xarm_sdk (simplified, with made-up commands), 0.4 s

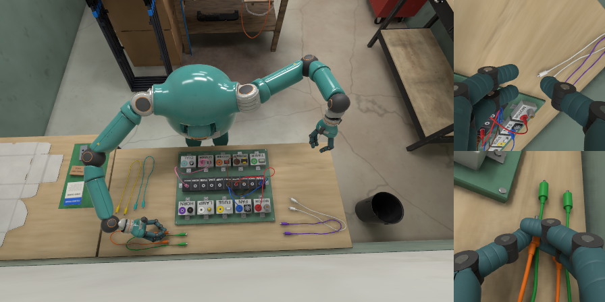R 598 -190 852, 13 80 -58, 88 18 44, 0, tips 0 -6 142, 12 0 143, -12 15 147. L 278 542 1063, 33 -1 -94, 82 51 28, 21, tips 0 19 146, 12 -18 147, -12 -18 147. Base. Camera 643 122 1951, -38 1 -93, 4 100 -1
right.set_servo_cartesian([597.5, -189.7, 852.3, 143.0, -43.0, 128.7])
right.set_gripper_position(0)
right.move_thumb(0.0, -6.1, 141.6)
right.move_index(11.5, -0.3, 142.8)
right.move_middle(-11.5, 15.0, 147.0)
left.set_servo_cartesian([277.6, 541.7, 1063.4, 163.3, 10.4, 118.7])
left.set_gripper_position(138)
left.move_thumb(0.0, 19.4, 145.6)
left.move_index(11.5, -18.4, 146.5)
left.move_middle(-11.5, -18.1, 146.7)
base.move(0.0, 0.0, 0.0)

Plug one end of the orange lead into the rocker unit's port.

right.set_servo_cartesian([596.7, -189.4, 873.2, 143.2, -43.0, 128.8])
right.move_thumb(0.0, -3.1, 140.6)
right.move_index(11.5, 0.0, 144.0)
right.move_middle(-11.5, 5.2, 143.2)
left.set_servo_cartesian([276.8, 542.0, 1062.9, 163.3, 10.5, 118.7])
left.set_gripper_position(139)
left.move_thumb(0.0, 19.3, 145.7)
left.move_index(11.5, -18.5, 147.0)
left.move_middle(-11.5, -18.0, 147.3)
base.move(-0.2, 0.1, 0.0)
